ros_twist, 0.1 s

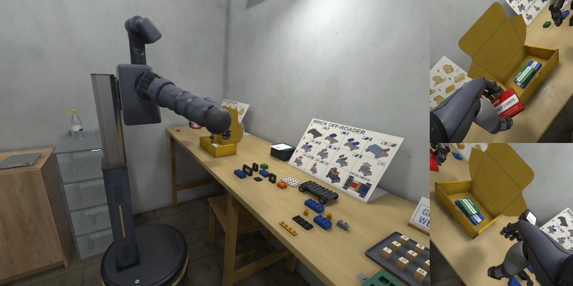R 416 -161 149, 0 0 -100, 95 31 0, 78, tips 15 0 124, 21 93 126, 4 93 126, -13 94 122, -28 95 107. L 414 159 151, 0 0 -100, -95 31 0, 53, tips 15 -13 124, 21 -81 126, 4 -81 125, -12 -81 122, -27 -78 109. Base. Camera -91 -1088 477, 44 84 -32, 89 -46 3

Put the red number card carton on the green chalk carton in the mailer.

right_twist: {linear: {x: 0.000, y: 0.000, z: 0.000}, angular: {x: 0.00, y: 0.00, z: 0.00}}
right_gripper: {position: 0.078}
right_thumb: {thumb_x: 0.000, thumb_y: 0.000, thumb_z: 0.000}
right_index: {index_x: 0.000, index_y: 0.000, index_z: 0.000}
right_middle: {middle_x: 0.000, middle_y: 0.000, middle_z: 0.000}
right_ring: {ring_x: 0.000, ring_y: 0.000, ring_z: 0.000}
right_little: {little_x: 0.000, little_y: 0.000, little_z: 0.000}
left_twist: {linear: {x: 0.143, y: -0.202, z: -0.042}, angular: {x: -0.01, y: 0.00, z: 0.52}}
left_gripper: {position: 0.038}
left_thumb: {thumb_x: 0.000, thumb_y: 0.000, thumb_z: 0.000}
left_index: {index_x: 0.000, index_y: 0.000, index_z: 0.000}
left_middle: {middle_x: 0.000, middle_y: 0.000, middle_z: 0.000}
left_ring: {ring_x: 0.000, ring_y: 0.000, ring_z: 0.000}
left_little: {little_x: 0.000, little_y: 0.000, little_z: 0.000}
cmd_vel: {linear: {x: 0.000, y: 0.000}, angular: {z: 0.00}}
